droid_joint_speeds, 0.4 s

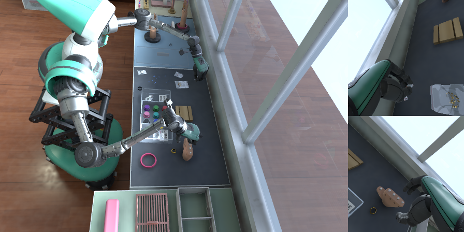R joints 58 61 -20 101 68 -83 7, 580 -341 926, 0 1 -100, 97 26 0, 54, tips 15 12 124, 24 81 125, 7 81 125, -10 40 66, -21 39 60. L joints 97 41 -85 70 101 -54 -27, 678 164 828, 2 -1 -100, -63 77 -2, 1, tips 15 -36 124, 24 -52 126, 7 -53 125, -10 -41 64, -21 -39 58. Torso joints 153. Base. Camera 398 -930 1827, 11 62 -78, 99 0 14

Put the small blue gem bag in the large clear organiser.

[0.00, 0.00, 0.00, 0.00, 0.00, 0.00, 0.00, 0.44, 0.000, 0.000, 0.000, 0.000, 0.000, 0.000, 0.000, 0.000, 0.000, 0.000, 0.000, 0.000, 0.000, 0.000, 0.000, 0.01, 0.02, 0.00, 0.05, -0.01, 0.00, 0.04, 1.00, 0.000, 0.003, 0.001, 0.000, 0.000, 0.000, 0.000, 0.000, 0.000, 0.000, 0.002, 0.004, 0.000, 0.000, 0.000, 0.000, 0.000, 0.000, 0.000]
